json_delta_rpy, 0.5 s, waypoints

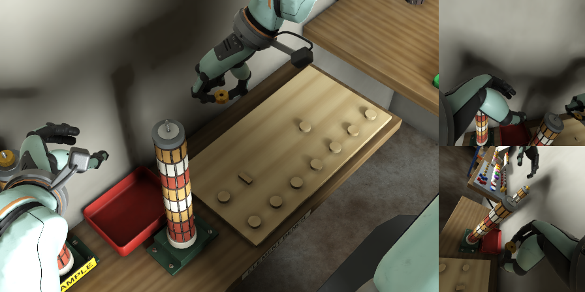R 459 -46 293, 1 0 -100, 54 84 0, 8, tips 15 24 91, 15 52 92, 6 38 52. L 469 181 380, 8 -81 -57, -100 -9 -1, 40, tips 13 -13 104, 18 -65 105, 4 -66 105. Base. Camera 32 378 949, 44 -43 -79, -71 -70 -2

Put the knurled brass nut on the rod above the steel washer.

{"right": {"position": {"x": -2.8, "y": 82.6, "z": 65.6}, "rotation": {"roll": 0.1, "pitch": 0.4, "yaw": 12.4}, "grip": 0.00, "thumb": {"thumb_x": 0.1, "thumb_y": 3.2, "thumb_z": -2.6}, "index": {"index_x": 1.1, "index_y": -6.1, "index_z": -2.7}, "middle": {"middle_x": 0.0, "middle_y": -0.5, "middle_z": 0.7}}, "left": {"position": {"x": 0.0, "y": -0.2, "z": 0.0}, "grip": 0.50, "thumb": {"thumb_x": -0.5, "thumb_y": 0.6, "thumb_z": -0.5}, "index": {"index_x": 0.0, "index_y": -0.2, "index_z": 0.0}, "middle": {"middle_x": 0.0, "middle_y": -0.2, "middle_z": 0.0}}, "base": {"forward": -0.1, "left": 0.1, "turn_left": 0.0}}
